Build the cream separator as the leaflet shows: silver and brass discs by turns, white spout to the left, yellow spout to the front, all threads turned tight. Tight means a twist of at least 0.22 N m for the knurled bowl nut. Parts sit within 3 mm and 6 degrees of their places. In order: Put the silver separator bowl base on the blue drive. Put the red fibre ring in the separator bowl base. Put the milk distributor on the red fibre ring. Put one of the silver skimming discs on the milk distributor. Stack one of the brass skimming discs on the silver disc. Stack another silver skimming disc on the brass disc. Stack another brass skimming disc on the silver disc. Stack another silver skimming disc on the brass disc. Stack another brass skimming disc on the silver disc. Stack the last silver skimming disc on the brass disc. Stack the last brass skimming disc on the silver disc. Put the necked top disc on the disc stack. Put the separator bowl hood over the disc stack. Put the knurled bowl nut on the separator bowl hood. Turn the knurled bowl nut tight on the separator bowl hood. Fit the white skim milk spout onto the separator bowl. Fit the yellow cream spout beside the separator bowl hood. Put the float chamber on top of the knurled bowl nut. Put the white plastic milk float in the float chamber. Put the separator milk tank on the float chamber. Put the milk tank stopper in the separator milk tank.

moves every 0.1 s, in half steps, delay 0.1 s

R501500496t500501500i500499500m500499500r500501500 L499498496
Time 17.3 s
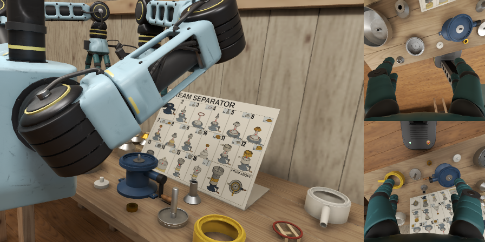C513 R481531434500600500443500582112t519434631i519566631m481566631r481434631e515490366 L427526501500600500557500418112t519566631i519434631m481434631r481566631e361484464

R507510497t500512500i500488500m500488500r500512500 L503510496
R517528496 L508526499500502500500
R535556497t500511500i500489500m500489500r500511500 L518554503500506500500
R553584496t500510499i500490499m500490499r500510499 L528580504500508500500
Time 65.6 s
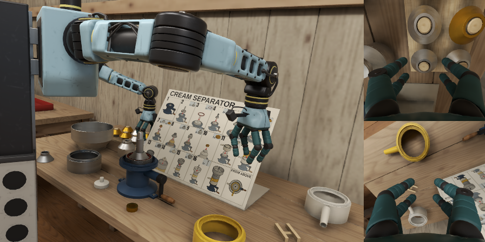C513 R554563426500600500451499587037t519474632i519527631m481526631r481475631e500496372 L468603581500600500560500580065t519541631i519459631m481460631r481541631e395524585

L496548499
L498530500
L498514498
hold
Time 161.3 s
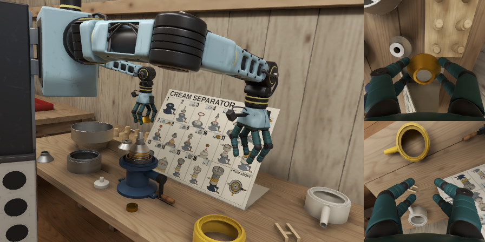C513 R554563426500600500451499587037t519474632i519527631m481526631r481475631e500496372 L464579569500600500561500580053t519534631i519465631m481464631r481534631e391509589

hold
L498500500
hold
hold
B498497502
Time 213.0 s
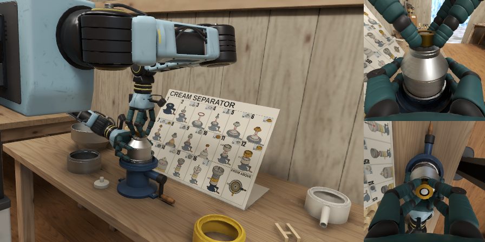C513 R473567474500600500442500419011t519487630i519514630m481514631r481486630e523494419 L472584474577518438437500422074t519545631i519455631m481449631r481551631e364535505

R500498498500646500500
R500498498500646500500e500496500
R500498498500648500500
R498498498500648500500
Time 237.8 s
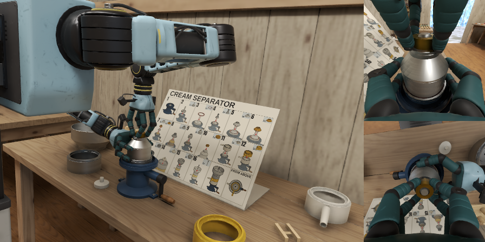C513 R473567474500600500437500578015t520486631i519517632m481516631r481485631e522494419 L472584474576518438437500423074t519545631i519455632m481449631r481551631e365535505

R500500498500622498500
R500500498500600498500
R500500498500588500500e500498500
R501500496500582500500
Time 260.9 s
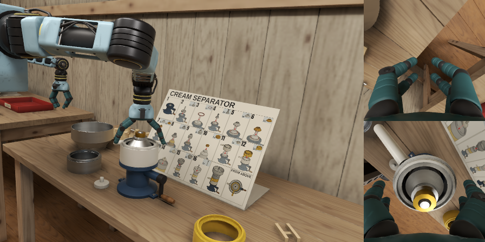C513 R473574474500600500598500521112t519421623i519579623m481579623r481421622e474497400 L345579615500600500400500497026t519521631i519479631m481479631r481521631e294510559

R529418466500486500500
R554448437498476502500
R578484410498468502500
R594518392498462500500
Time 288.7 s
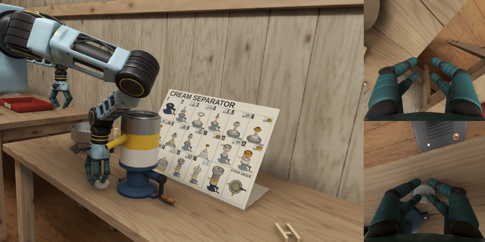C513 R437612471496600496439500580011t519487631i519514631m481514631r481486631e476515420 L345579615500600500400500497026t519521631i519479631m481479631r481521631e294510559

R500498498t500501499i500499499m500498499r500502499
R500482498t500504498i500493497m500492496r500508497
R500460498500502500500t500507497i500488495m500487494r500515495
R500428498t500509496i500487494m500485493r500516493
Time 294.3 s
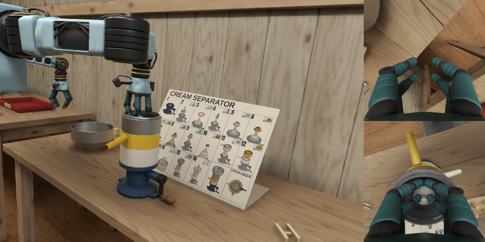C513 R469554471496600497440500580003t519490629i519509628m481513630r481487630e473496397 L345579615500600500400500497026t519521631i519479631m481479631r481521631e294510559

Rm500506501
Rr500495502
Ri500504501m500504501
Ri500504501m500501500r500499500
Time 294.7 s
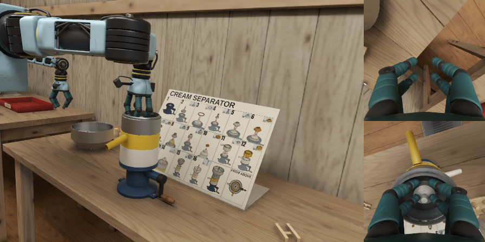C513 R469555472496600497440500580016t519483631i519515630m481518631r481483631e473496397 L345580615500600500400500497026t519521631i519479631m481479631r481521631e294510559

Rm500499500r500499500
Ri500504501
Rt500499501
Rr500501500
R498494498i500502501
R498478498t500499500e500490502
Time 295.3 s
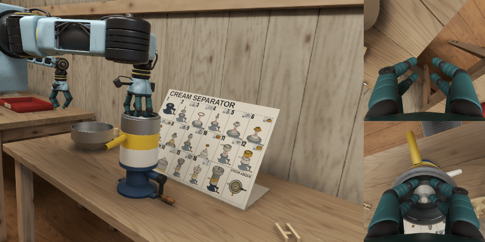C513 R469555471496600497440500580019t519483631i519518631m481518631r481482631e473496397 L345579615500600500400500497026t519521631i519479631m481479631r481521631e294509559

R498460498e498486498
R500444498t500500499i500499500
R498434498
R500428498i500498499
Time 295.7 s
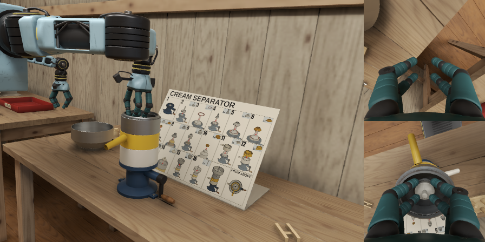C513 R469550471496600497440500580021t519482631i519520632m481517631r481483631e473495396 L345579615500600500400500497026t519521631i519479631m481479631r481521631e294509559

R500428498
R498438498
R498452498
R498472498
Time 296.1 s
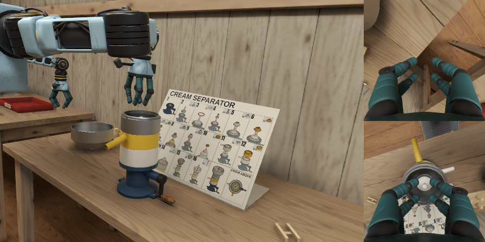C513 R469538471496600497440500580019t519482631i519518631m481517631r481483631e473493397 L345579615500600500400500497026t519521631i519479631m481479631r481521631e294510559

R500486498
hold
hold
hold
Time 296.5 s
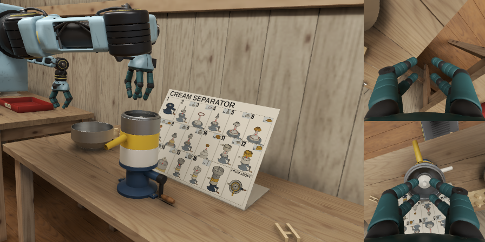C513 R469535471496600497440500580019t519482631i519517631m481517631r481483631e473492397 L345579615500600500400500497026t519521631i519479631m481479631r481521631e294510559

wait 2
R488492510500502500500t500497500i500504500m500504500r500496500 L515498492500512500500
R476486529500504500500 L535498483500526500500
R455496556500506498500i500503500 L565498473500544500500
R440516582502508498500e520478586 L588498464500560500500
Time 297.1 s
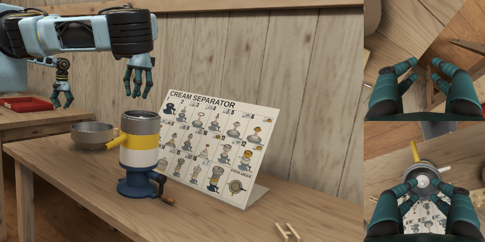C513 R467534474496600497441500581024t519480631i519520631m481520631r481480631e474491399 L348579614500600500400500505026t519521631i519479631m481479631r481521631e295510559

R425538602502508498500e518478610 L609498457500576500500
R415552613502510498500 L622496451500586500500
R410562616502510498500 L631498446500592500500
R408568618504510499500 L631502444500594500500
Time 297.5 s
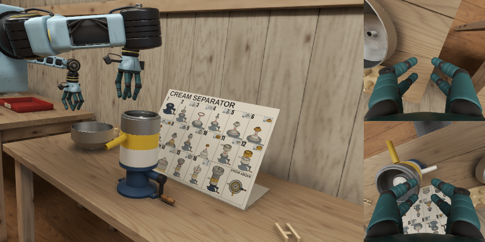C513 R457538488497600496445501583025t519479631i519521631m481521631r481479631e477488416 L363579608500600500408500540026t519521631i519479631m481479631r481521631e304511561

R408572616504510499500 L627512448502590500500
R406574616504510499500 L616522450500584498500
R408576616504512499500e459526642 L591534461500572498500
R408578616506512499500e445530640 L563540473500558498500
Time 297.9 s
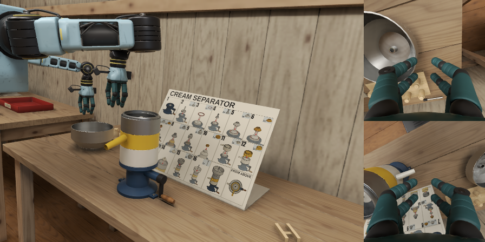C513 R441551510498600496450502587025t519479631i519521631m481521631r481479631e475489439 L386582599500600500444500583026t519521631i519479631m481479631r481521631e318514562

R408580616506510499500e434536632 L533534485502538500500
R409582614506510499500e423544624 L513522492502520500500
R411584612506510499500e410550618
R413588611506510499500e399556609 L501502496500504498500
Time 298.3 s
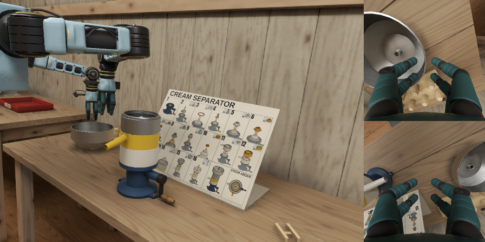C513 R427564529499600497456502590025t519479631i519521631m481521631r481479631e465494462 L392587597500600500463500593026t519521631i519479631m481479631r481521631e326515561

R418590605505510497500e389558595
R425590596507510497500e385560582
R441582574506508499500
R458572553506506499500
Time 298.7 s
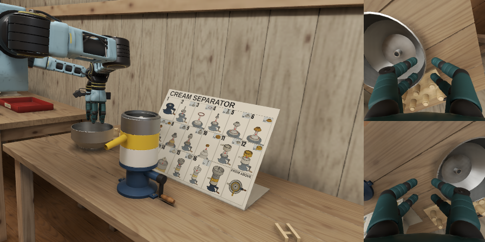C513 R414579546500600498461502592025t519479631i519521631m481521631r481479631e448503478 L392587597500600500464500593026t519521631i519479631m481479631r481521631e326516561

R478550529504504499500
R490530513
hold
hold
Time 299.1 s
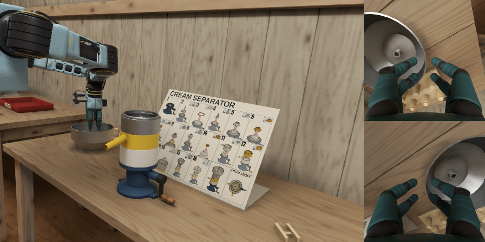C513 R410587552500600499463501593025t519479631i519521631m481521631r481479631e437510483 L392587597500600500464500593026t519521631i519479631m481479631r481521631e326516561

hold
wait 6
R503498496
hold
hold
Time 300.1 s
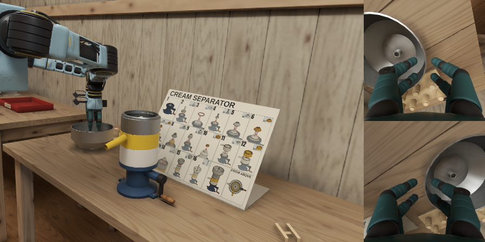C513 R410587552500600500463500593025t519479631i519521631m481521631r481479631e437510483 L392587597500600500464500593026t519521631i519479631m481479631r481521631e326516561

hold
R498516500 L496516499
R496534501 L494534501500498502500
R496552501 L494552501
R496558499502500500500 L498558500
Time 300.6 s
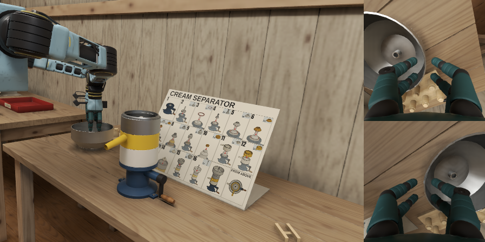C513 R410589552500600500463500593025t519479631i519521631m481521631r481479631e436512484 L392589597500600500464500593026t519521631i519479631m481479631r481521631e326517560

R498548498 L500546498
R499530496 L500530498
hold
hold
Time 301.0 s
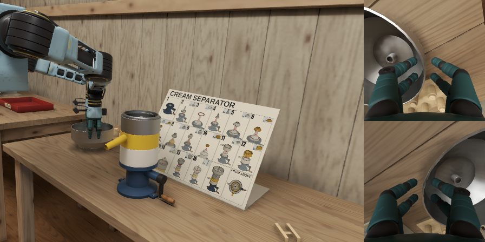C513 R409598552500600500463500593025t519479631i519521631m481521631r481479631e432516484 L392598597499600499463500593026t519521631i519479631m481479631r481521631e329520559

hold
hold
Rt500504500i500495500m500496500r500505500 Lt500496501i500505500m500505500r500494500
hold
Rt500504500m500496500r500505500 Lt500496500i500505500m500505500
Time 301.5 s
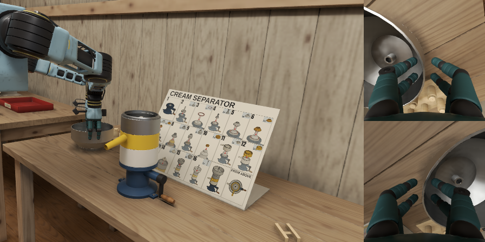C513 R409598552500600500463500593024t519480631i519520631m481521631r481479631e432517484 L392598598499600500463500593025t519520631i519479631m481479631r481520631e329520559

Rt500504500i500495500m500496500r500505500 Lt500494500i500505500m500505500r500494500
Rt500504500i500495500m500496500r500505500 Lt500494500i500505500m500505500r500494500
Rt500504500i500495500m500496500r500505500 Lt500495500i500505500m500505500
Rt500504500i500495500m500496500r500505500 Lt500494500i500505500m500505500r500494500
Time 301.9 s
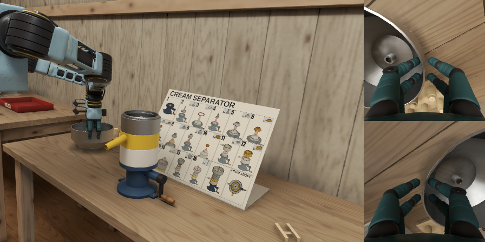C513 R409598552500600500463500593014t519484631i519515631m481517631r481485631e432517484 L392598598500600500463500593014t519515631i519485631m481485631r481514631e329520559

Rt500504500i500495500m500496500r500505500 Lt500494500i500505500m500505500r500494500
Rt500504500i500495500m500496500r500505500 Lt500494500i500505500m500505500r500494500
Rt500504500i500495500m500496500r500505500 Lt500495500i500501500m500506500
Rt500504500i500498500m500496500r500501500 Lt500496498i500507497m500507497r500493497
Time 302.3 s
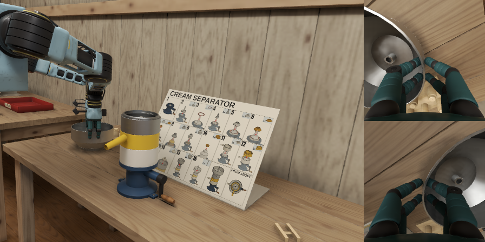C513 R409598552500600500463500593004t519489631i519510631m481512631r481490631e432517484 L392598598500600500463500593002t519508631i519489632m481490631r481508631e329520559

Rt500501500i500500499m500496500 Lt500491495i500516492m500515492r500485492
Rt500499500i500500499m500496500r500500499 Lt500486491i500524486m500523486r500477486
Rt500505498i500490496m500493497r500510496 Li500524486m500523486r500477486
Rt500511494i500481491m500486492r500519491 Li500523487
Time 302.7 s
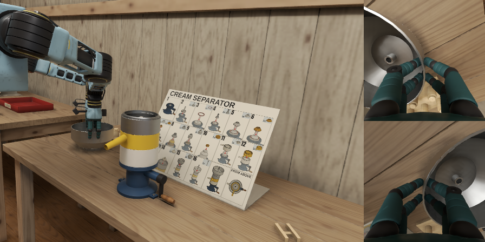C513 R409598552500600500463500593002t519491631i519509631m481508631r481491631e432517484 L392598598500600500463500593000t519505630i519491631m481492631r481506631e329520559

Rt500512494m500486492r500519491 Lm500522487
Ri500482491m500485492r500519491
Rt500512494i500479489m500483490r500520489
R501498496500500500500t500513494i500477488m500481489r500522488
Rt500514493i500476487m500480488r500523487
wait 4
L499496496
hold
hold
hold
R501476496 L501474494
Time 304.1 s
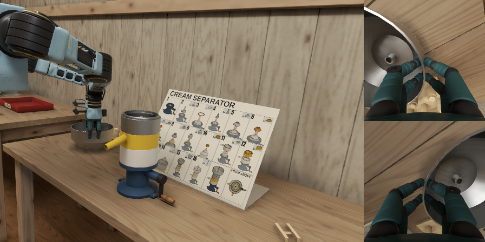C513 R409598552500600500464500593000t519493630i519507631m481507630r481493631e432517484 L391598598500600500463500593000t519505630i519491631m481492631r481506631e329520559

R503454494500498500500 L501452492
R511426483500496500500e543454494 L505424479500496500500t499488494r500478486
R517406468500494500500 L507406463500494500500
R525398451500492500500 L512398445500492500500
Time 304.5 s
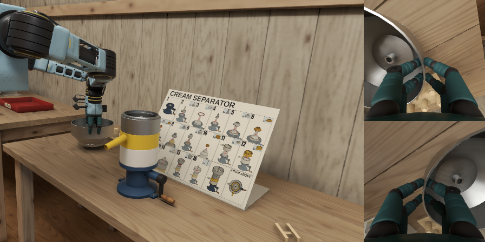C513 R410591551500600500463500593000t519493630i519506631m481507630r481493631e436514483 L392591596500600500462500592000t519505630i519492631m481492631r481506631e327518560

R529396438500490500500 L516396432500492500500
R534400430500490500500 L519400422500492500500
R535404426500490500500e574438450 L520404418498492502500
R535406424498490500500e569442443 L520406416498492502500e504482503
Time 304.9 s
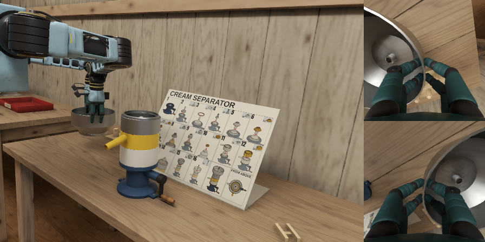C513 R414577544500600501459499591000t519493630i519507631m481506630r481493631e450503477 L394577588500600501458499591000t519505630i519492631m481493631r481506631e322513562

R536408420498490500500e563446440 L521408414498492502500e510476503
R536410420498490500500e558452436 L521410412498490500500e514470504
R536410418498490500500e552458435 L521410410500490500500
R536412418498490500500e549456428 L521412410498490500500
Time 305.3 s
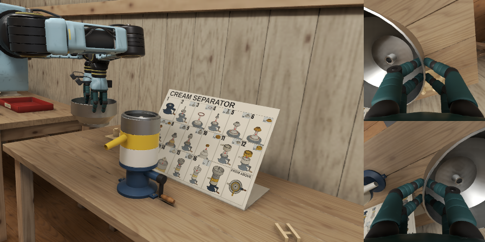C513 R420562532500600501454499589000t519493630i519507631m481507630r481493631e461494467 L397562575500600501453499589000t519505630i519492631m481493631r481506631e322509563

R534414422498490500500 L521414414498492502500
R528426431498492500500 L517426426498494502500
R522440447498494500500 L513440441500494502500
R515462466 L508462461
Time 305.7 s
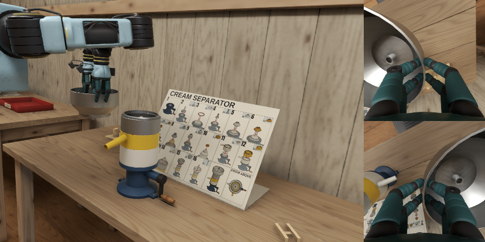C513 R425549520500600501450499586000t519493630i519507631m481507630r481493631e468487456 L401549561500600500449499586000t519505630i519492631m481493631r481506631e325504563

L503478480498498500500
R501492492498498500500
L499496496
hold
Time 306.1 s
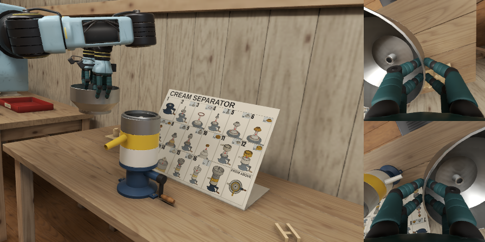C513 R427544515500600501448500585000t519493630i519506631m481507630r481493631e470486452 L402544557500600500447500585000t519505630i519492631m481493631r481506631e327502563

hold
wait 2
L498500498
hold
hold
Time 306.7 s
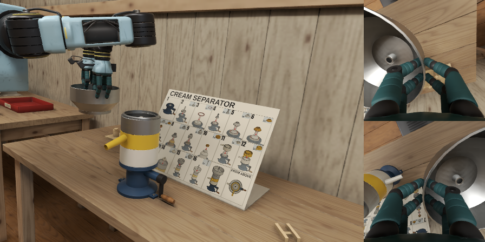C513 R427544515500600500448500585000t519493630i519506631m481507630r481493631e470486452 L402544557500600500447500585000t519505630i519492631m481493631r481506631e327502563

hold
B501500499
B505501491
R498498498 L500498498 B513502476
B522503460
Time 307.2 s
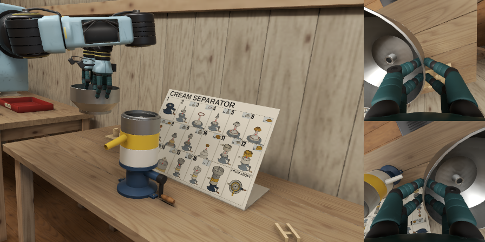C513 R428544515500600500449500586000t519493630i519506631m481507630r481493631e471486451 L403544557500600500448500586000t519505630i519492631m481493631r481506631e328502564

B529504447
B534505437
B537505432
R497496495 B537505433
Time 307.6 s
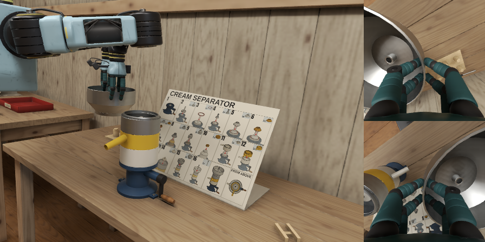C513 R444545513500600500462500593000t519493630i519507631m481507630r481493631e476486444 L426545558500600500462500592000t519505630i519492631m481493631r481506631e353502576

B533504439
B528503448
B521503462
Lt500488494r500477486 B512502478
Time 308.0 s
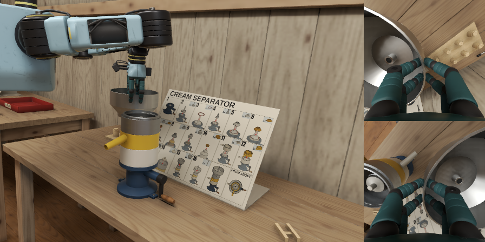C513 R464545507500600500480500598000t519493630i519507631m481507630r481493631e482486433 L454545555499600500479500598000t519505630i519492631m481493631r481506631e385502586

hold
hold
hold
hold
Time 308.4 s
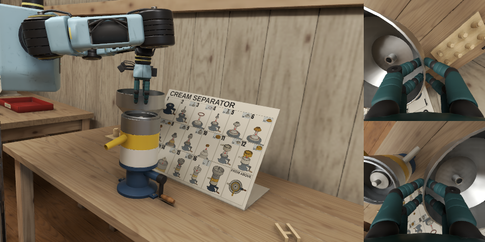C513 R467544505500600500484500599000t519493630i519506631m481507630r481493631e483486430 L459544553500600500483500599000t519505630i519492631m481493631r481506631e392502587

hold
hold
hold
hold
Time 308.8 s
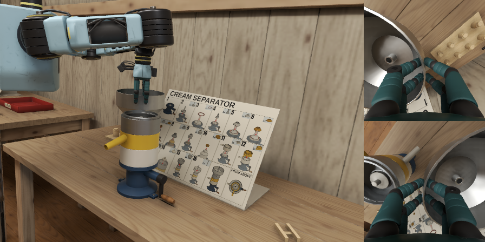C513 R467545506500600500484500599000t519493630i519506631m481507630r481493631e483486431 L459545553499600500483500599000t519505630i519492631m481493631r481506631e392502587

R497478495 L497476495
R499456494t499514493i501477486m501480488r501523486 L499456494
R502430484 L502430484e515456494
R504414472e496478487 L504414472e520434489
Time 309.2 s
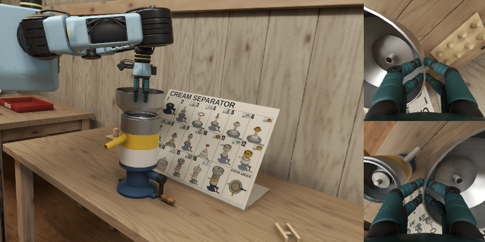C513 R467542505500600500484500599000t519493630i519507631m481507630r481493631e483485430 L459542553500600500483500599000t519505630i519492631m481493631r481506631e392501587

R505410452e494468459 L505408452e526424477
R507414436e490470442 L508414434e532424472
R510426419 L510428419e538428461
R514440407 L514440407e543440454
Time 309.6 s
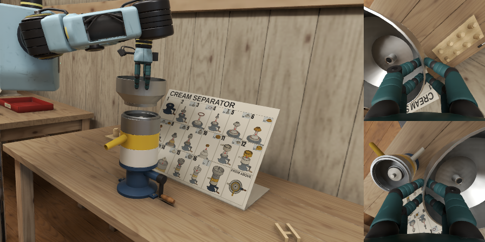C513 R468530501500600500484500599000t519493630i519506631m481507630r481493631e482480424 L460530549500600500483500599000t519505630i519492631m481493631r481506631e396490585

R515456399 L515454399e546444446
R515468395 L515466395e547454442
R514476393 L516478393e550462436
R514484391 L514486391e550480436
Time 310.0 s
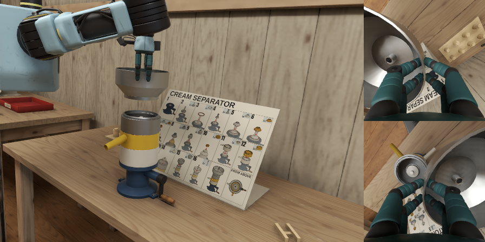C513 R471521486500600501484499599000t519493630i519506631m481507630r481493631e479479409 L463521534499600500483500599000t519505630i519492631m481493631r481506631e403481576

R514490391 L514492391e551484431
R514496391 L514496391498502498500e549492428
R514504393 L514506393
R511516397 L513516397
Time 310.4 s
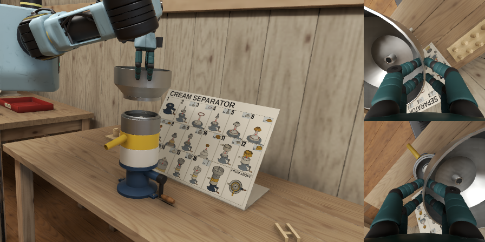C513 R474519466500600501484499599000t519493630i519506631m481506630r481493631e474483392 L466519514499600501483499599000t519505630i519492631m481493631r481506631e411477566

R508532416 L508532416
R505542440 L505542440
R501536468 L501536468
R500524488 L498524488
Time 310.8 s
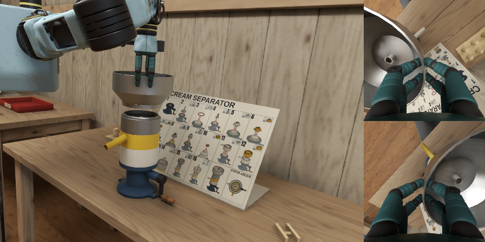C513 R476523451500600501484499599000t519493630i519506631m481506630r481493631e465489379 L468523499500600500484499599000t519505630i519492631m481493630r481506631e417478556

hold
hold
hold
hold
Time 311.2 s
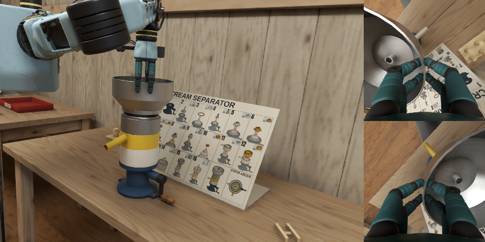C513 R477526450500600500484500599000t519493630i519506631m481507630r481493631e464491377 L469527498500600500484500599000t519505630i519492631m481493630r481506631e418480555

hold
R496498501
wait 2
R493498503 L495498503
R493498505 L495498505
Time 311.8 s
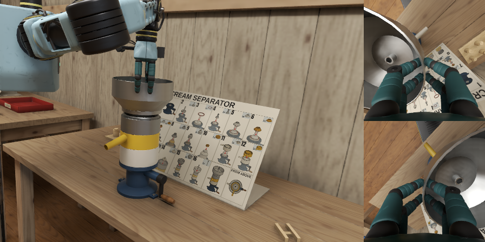C513 R477527450500600500484500599000t519493630i519506631m481507630r481493631e463491377 L469527498500600500484500599000t519505630i519492631m481493630r481506631e418480555

hold
R495496503 Lt500489494i499522488m499522487r499476485
hold
hold
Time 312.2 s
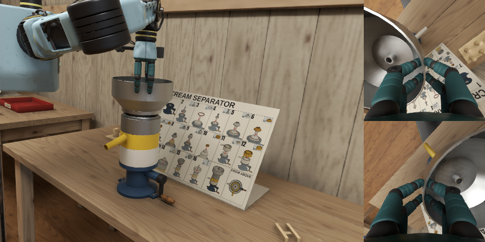C513 R476527450500600500484500599000t519493630i519507631m481507630r481493631e464491377 L468527498500600500484500599000t519505630i519492631m481493630r481506631e418480555

hold
R498498500
R498502500 L498500502
R498512500 L498512502
R496522499 L498522502
R496522499 L496522499
